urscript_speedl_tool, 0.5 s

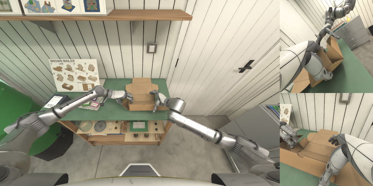R 90 607 447, -55 83 11, -3 -15 99, 104, tips 6 -30 124, 25 131 123, 7 130 123, -11 131 119. L -96 613 448, 40 92 6, -90 40 -14, 51, tips 13 -16 134, 25 -84 135, 6 -82 135, -11 -78 131. Base. Head 0 48. Camera 694, 0 74 67, 100 0 0

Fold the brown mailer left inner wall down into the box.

speedl(in_tool([-0.006, -0.005, -0.006, -0.07, -0.02, 0.09]), a=5) # right
rq_move(0) # right
set_thumb([-0.002, -0.013, -0.012]) # right
set_index([0.000, 0.010, -0.009]) # right
set_middle([0.000, 0.011, -0.009]) # right
set_ring([0.000, 0.013, -0.011]) # right
speedl(in_tool([0.001, 0.001, 0.001, 0.00, -0.01, 0.01]), a=5) # left
rq_move(135) # left
set_thumb([0.000, 0.000, 0.000]) # left
set_index([0.000, 0.000, 0.000]) # left
set_middle([0.000, 0.000, 0.000]) # left
set_ring([0.000, 0.000, 0.000]) # left
set_base([0.000, 0.000, 0.000])
set_head([0.00, 0.00])
